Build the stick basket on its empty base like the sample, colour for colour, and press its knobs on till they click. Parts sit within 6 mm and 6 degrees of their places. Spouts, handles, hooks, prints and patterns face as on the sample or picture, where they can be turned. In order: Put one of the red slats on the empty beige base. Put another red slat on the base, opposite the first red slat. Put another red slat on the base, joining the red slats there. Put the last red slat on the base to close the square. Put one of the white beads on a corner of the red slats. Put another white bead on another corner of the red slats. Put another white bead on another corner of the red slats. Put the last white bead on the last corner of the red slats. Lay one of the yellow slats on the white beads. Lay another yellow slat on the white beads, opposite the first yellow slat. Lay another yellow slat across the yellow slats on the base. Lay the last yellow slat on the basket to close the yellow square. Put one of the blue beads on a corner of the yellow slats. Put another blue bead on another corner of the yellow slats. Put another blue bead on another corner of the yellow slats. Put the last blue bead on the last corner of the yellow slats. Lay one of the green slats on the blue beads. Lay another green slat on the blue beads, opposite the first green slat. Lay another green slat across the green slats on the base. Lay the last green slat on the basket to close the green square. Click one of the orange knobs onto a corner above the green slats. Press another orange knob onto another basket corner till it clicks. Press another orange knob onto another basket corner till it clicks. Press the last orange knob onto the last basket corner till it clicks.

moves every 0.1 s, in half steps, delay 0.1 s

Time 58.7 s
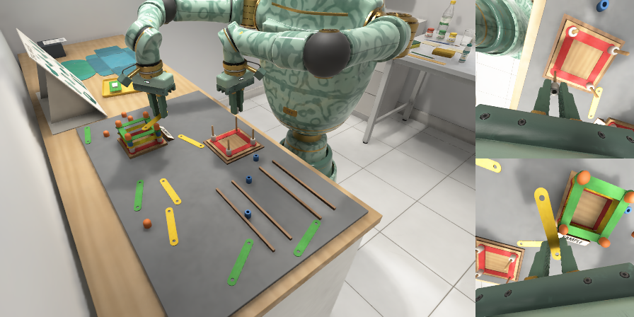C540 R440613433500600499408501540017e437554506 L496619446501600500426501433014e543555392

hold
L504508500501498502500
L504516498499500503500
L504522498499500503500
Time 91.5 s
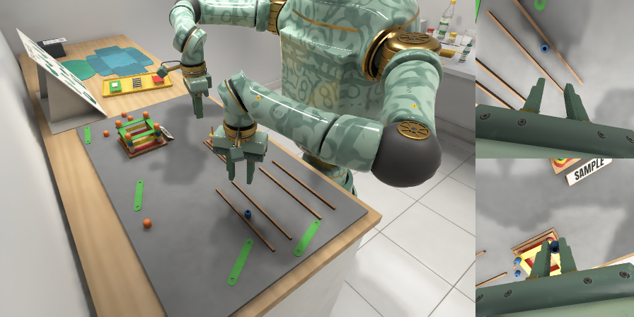C540 R471615434499600499462500592015e458557505 L500623366500600500405500531033e561570323

R533520491500486500500 L511530451
R516514497500490500500 L504520476
L501508493
hold
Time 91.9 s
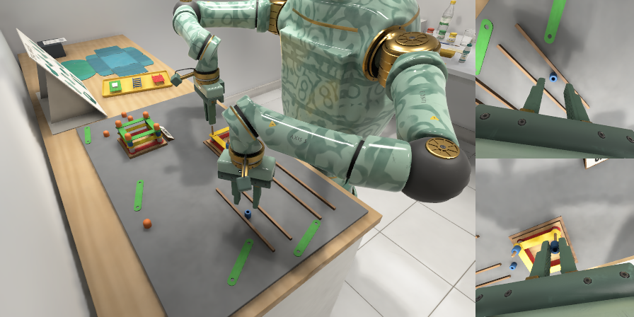C540 R477618433499600500454500589015e458559502 L502628356500600500405500531033e565573322

hold
R501504502499500498500 L503512503
R501512502 L505524502
R501520502 L505526502
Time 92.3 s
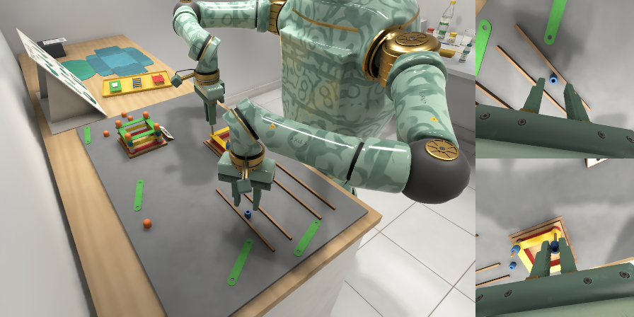C540 R477620433500600499454501589015e457560503 L502631357500600500405500531033e566574322

R501526502 L503520501
R501538502 L501518502
R500544500 L500518500
R500532500 L500516500
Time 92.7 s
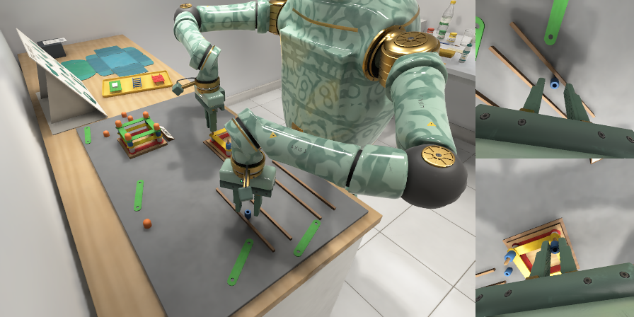C540 R477627433500600499454501589015e458564503 L502635357500600500405500531033e566576323

R500514500 L500512500
hold
hold
R503500501500500500515 L503500501501498502476
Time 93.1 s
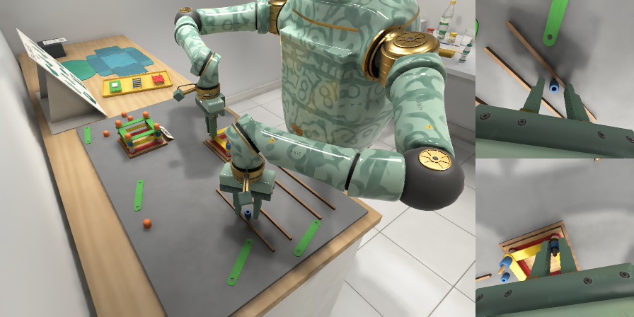C540 R477629433500600499454501589015e458565503 L502637357500600500405500531033e566577323

hold
L500498500500500500500
R500498500 L500498500
hold
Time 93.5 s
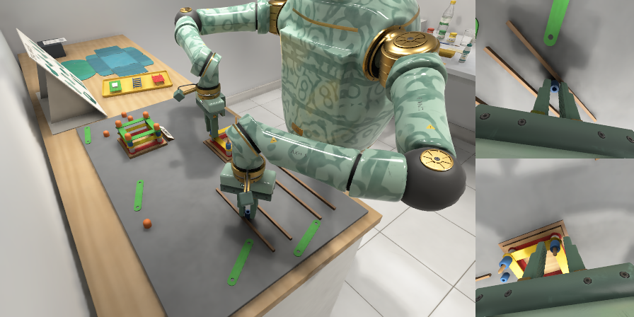C540 R477629433500600499454501589030e458565503 L502637357500600500405500530015e566577323

L501500502500500500494
hold
hold
L502498499
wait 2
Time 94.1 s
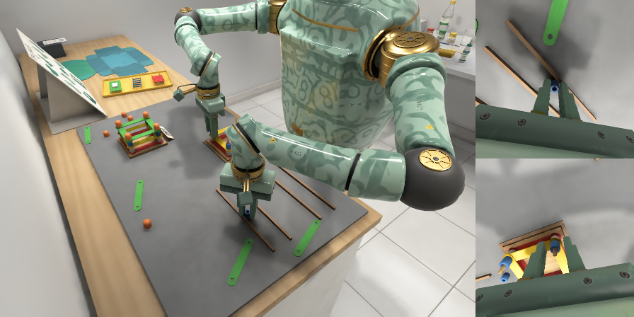C540 R477629433500600499454501589030e458565503 L502637357500600500405500530015e566577323

hold
R501486502 L499472507
R500472500 L499442518
R496458500 L499426547
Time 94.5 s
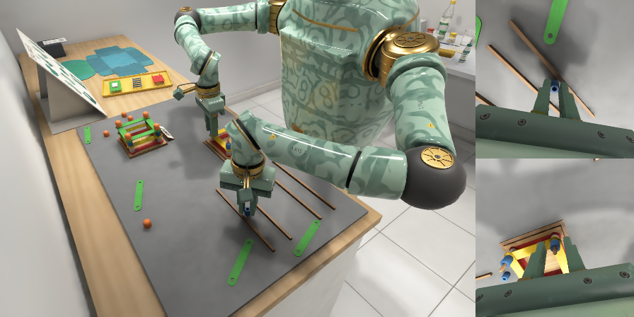C540 R477626433500600499454501589030e457564503 L502631358499600500405499530015e565574322

R491454500500500500503 L496430574
R479456497 L493444596
R467464495 L491460605
R460470494 L493476611
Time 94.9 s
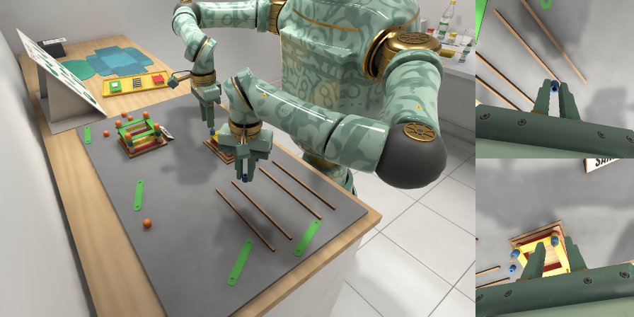C540 R473618432500600499454501589033e458558503 L501619377499600500405500530015e553567327

R455478494 L492486613
R453484493 L493492615
R450488492 L491496616
R450490492 L491498616
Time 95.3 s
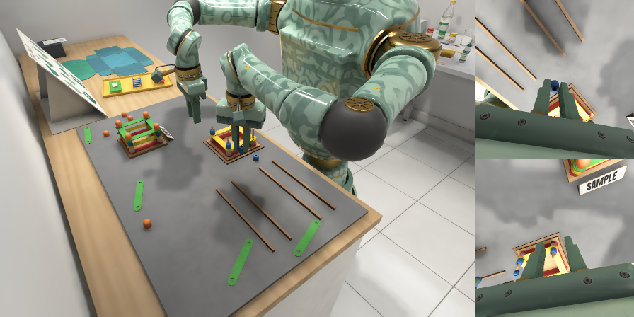C540 R463614430500600499454501589033e458556503 L499617401500600500405500530015e535562338

R450492492 L491498614
R450494492 L492498613
R452494491 L492500613500500500500e437498593
R452496491 L492500612
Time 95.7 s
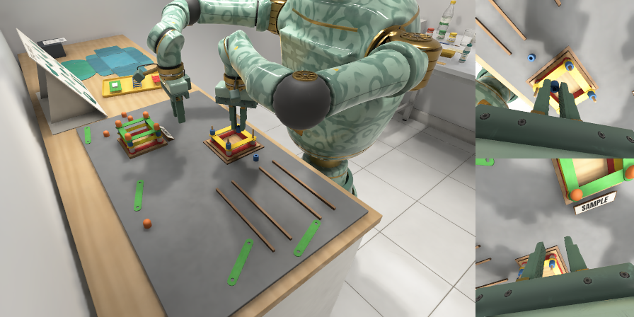C540 R452613428500600499454501589033e458554501 L497617425500600499405500530015e521560357

R455498492 L492498607
R462498493 L492498589
R472498495 L496498568
R486498498 L498498538
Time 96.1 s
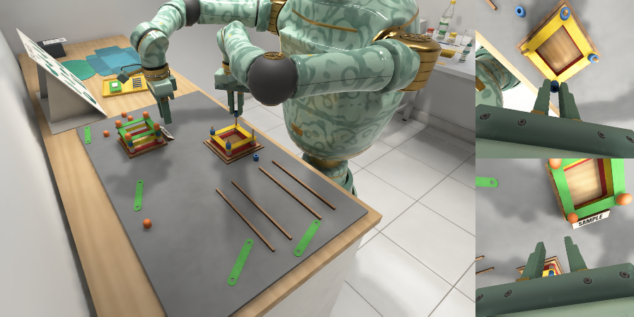C540 R444612427501600499454501589033e458554498 L496617444500600499405500530015e513559374

hold
R500498500
hold
L500502500
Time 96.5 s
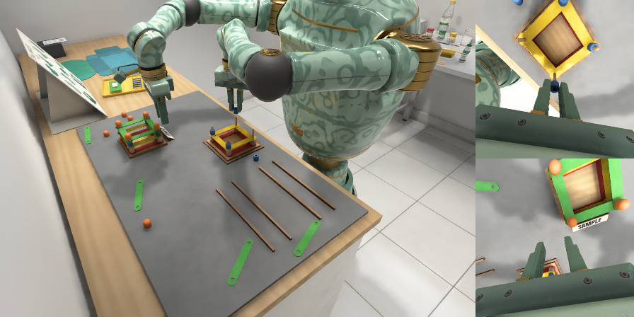C540 R443612427500600499454501589033e458554498 L496617445500600500405500530015e513559375

L500508500
L500514500502500499500
L500520500
L499528498
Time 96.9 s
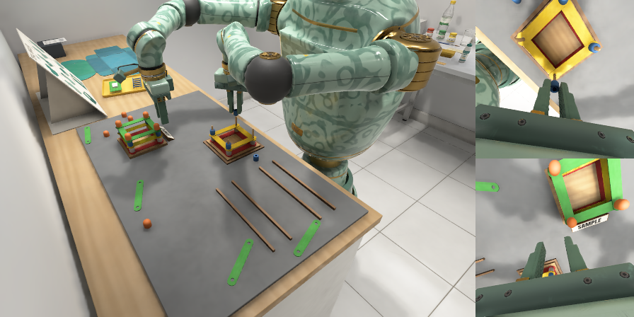C540 R443612427500600499454501589033e458554498 L495620445500600500405500530015e513561375

L500538500
L500544500e502540499
L502532499
L502514499500500500515
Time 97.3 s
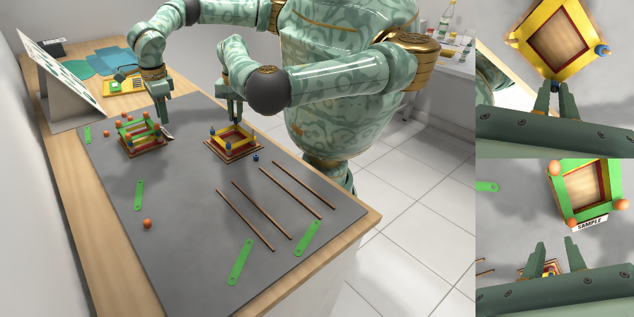C540 R443612427500600499454501589033e458554498 L495628445500600500405500530015e513568375

hold
L500500500
hold
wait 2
R483500510502488499500 L503482501
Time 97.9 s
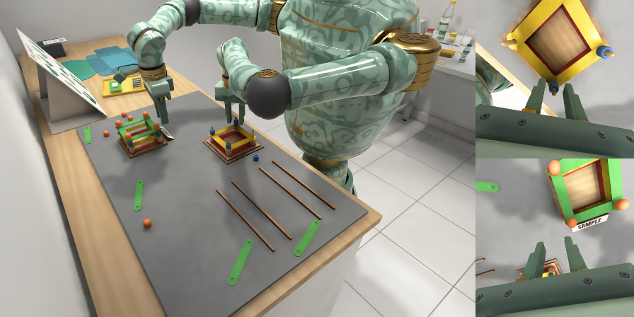C540 R443612427500600499454501589033e458554498 L495629445500600500405500530030e513568375

R463500519502476499500 L501462497
R443498528500468500500 L499452483500504500500
R432498533500464500500 L498452466500506500503
R426500536500462500500 L496460449500508500500
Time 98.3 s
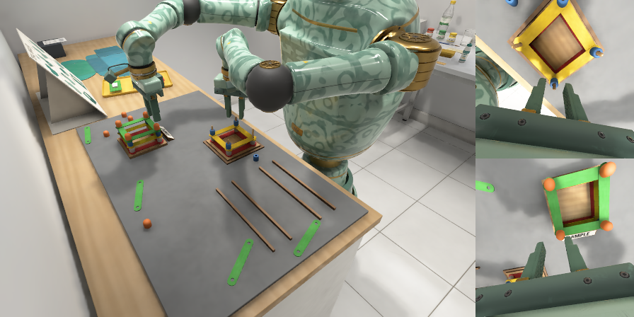C540 R432612432501600500436500577033e458553500 L495620442500600501405500532031e514562372

R428502535500462500500 L496472438498508501500
R430504534501462502500 L496484434498508501500
R434504533501462502500 L496490438500508500500
R444506528501464502500 L496494447500508500500
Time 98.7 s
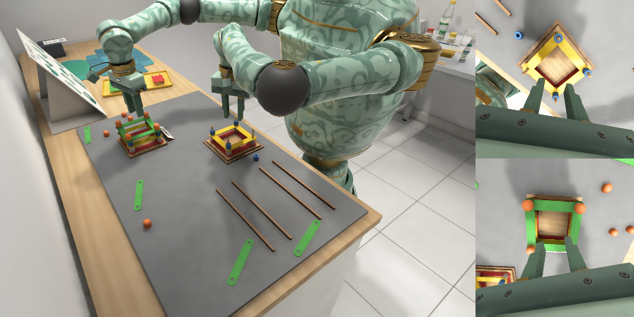C540 R417613439501600500417500556033e458553498 L494616428500600500407500538033e519560360

R459506521500468500500 L497498460498506501500
R479504512500480500500 L499500478
L501500493500502500500
R501498502
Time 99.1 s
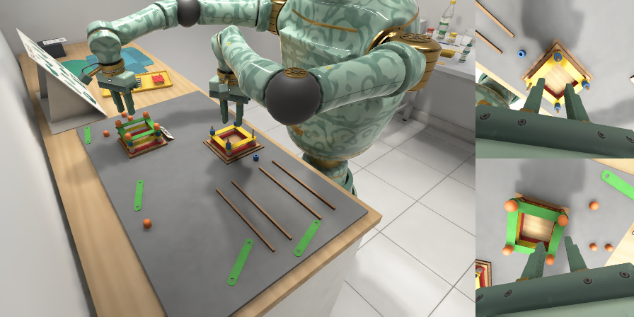C540 R411614442501600500410501543033e458554496 L493616423499600500409499541033e521561356

hold
B500500501
B500497507
B499492518
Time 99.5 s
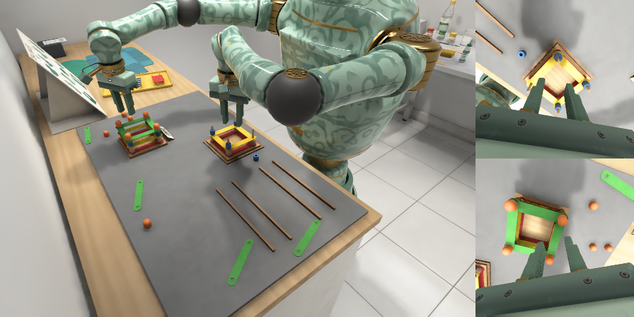C540 R411614441501600500410500543033e458554496 L493616422499600500409499540033e522561356

B498487531
B498482544
B498477555
B497473564
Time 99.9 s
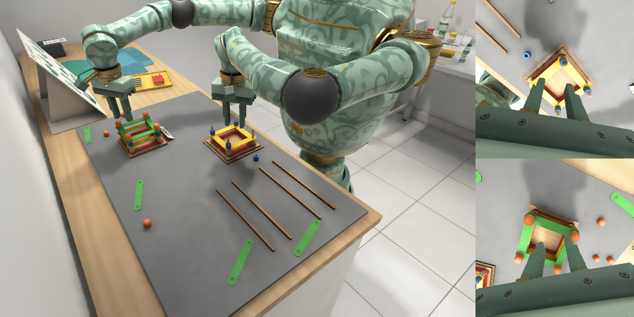C540 R412614428500600501405500531033e452554488 L496615419499600500404499529033e532561356

B497470570
B497468575
B497467578
R500500500 B497468577
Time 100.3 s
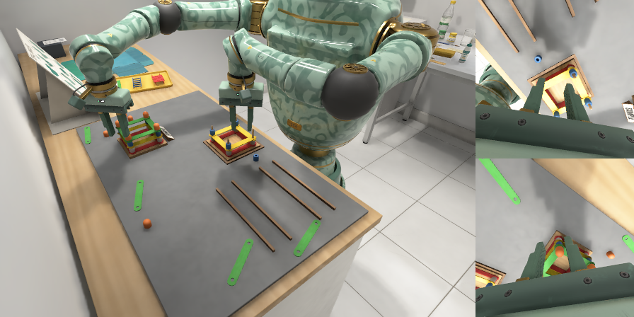C540 R417614405500600501401500510033e443554472 L501616414499600500400499508033e550561361

B497469575
B498471570
B498473563
B498477553
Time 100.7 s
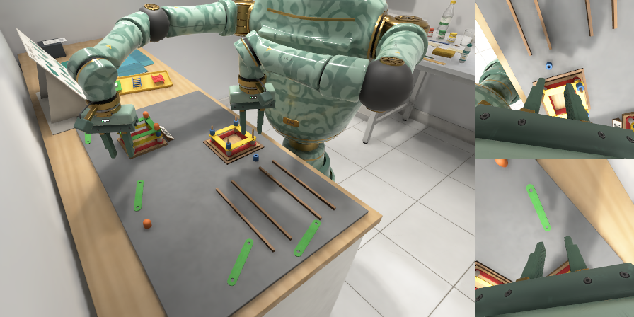C540 R427614384500600501401500489033e439554455 L508615410499600500401499487033e566561368

B498482542
B498488530
B499493517
hold
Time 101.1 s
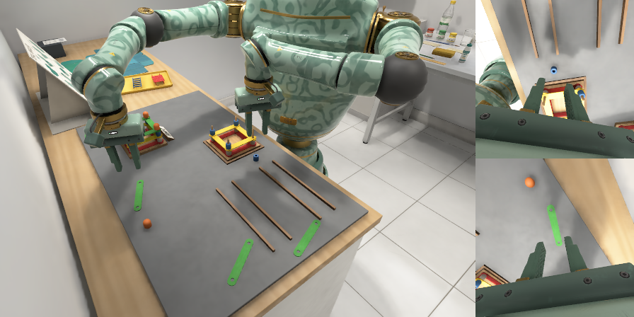C540 R433614375500600501402500480033e438554447 L511616409499600500403499478033e573561373

L500498500
hold
hold
hold
hold
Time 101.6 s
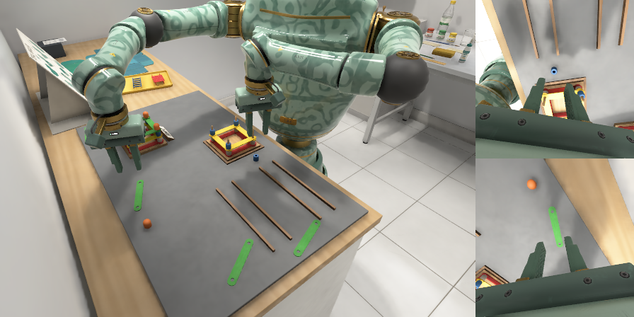C540 R433614375500600501402500480033e438554447 L511615409499600500403499478033e573560373

R498536505 L501516502
R498572510 L500534504
R498592510498502501500 L500542504
R498586505 L499544503
